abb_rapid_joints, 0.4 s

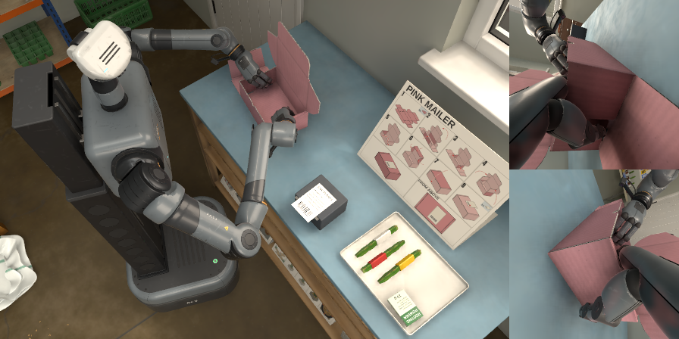R joints 37 32 -56 108 52 -47 -47, 529 86 32, 49 19 -85, -24 97 7, 38, tips 17 21 125, 26 76 126, 6 75 126, -15 74 123. L joints -17 60 2 119 95 -45 -91, 490 313 27, 59 -6 -80, -9 99 -15, 1, tips 18 -36 124, 24 -54 126, 6 -54 124, -13 -55 120. Torso joints 565. Base. Camera 279 -788 1288, 6 51 -86, 97 -24 -7
T_ROB_R: MoveAbsJ [37.1,32.2,-56.3,107.8,52.1,-46.7,-46.6], vmax, fine, tool0;
T_ROB_R: g_MoveTo 38.0;
T_ROB_R: Set_thumb [16.7,20.7,124.7];
T_ROB_R: Set_index [26.1,75.8,126.0];
T_ROB_R: Set_middle [5.6,74.6,126.3];
T_ROB_R: Set_ring [-14.9,73.6,123.2];
T_ROB_L: MoveAbsJ [-16.8,59.7,2.1,119.4,95.2,-45.4,-91.0], vmax, fine, tool0;
T_ROB_L: g_MoveTo 1.5;
T_ROB_L: Set_thumb [18.0,-35.7,123.9];
T_ROB_L: Set_index [24.1,-53.7,125.5];
T_ROB_L: Set_middle [5.6,-53.6,123.7];
T_ROB_L: Set_ring [-13.3,-54.6,120.3];
Set_torso [565.3];
Set_base [0.0,0.0,0.0];

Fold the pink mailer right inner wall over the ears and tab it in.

T_ROB_R: MoveAbsJ [45.5,28.2,-56.6,102.4,59.5,-59.9,-39.8], vmax, fine, tool0;
T_ROB_R: g_MoveTo 79.5;
T_ROB_R: Set_thumb [16.9,-0.9,123.4];
T_ROB_R: Set_index [27.7,93.9,124.8];
T_ROB_R: Set_middle [5.6,95.2,125.2];
T_ROB_R: Set_ring [-17.1,95.3,120.5];
T_ROB_L: MoveAbsJ [-13.6,65.9,6.6,119.4,101.6,-55.0,-79.1], vmax, fine, tool0;
T_ROB_L: g_MoveTo 18.0;
T_ROB_L: Set_thumb [17.4,-25.9,123.8];
T_ROB_L: Set_index [25.1,-67.2,125.4];
T_ROB_L: Set_middle [5.6,-64.7,124.6];
T_ROB_L: Set_ring [-14.4,-64.9,120.3];
Set_torso [566.1];
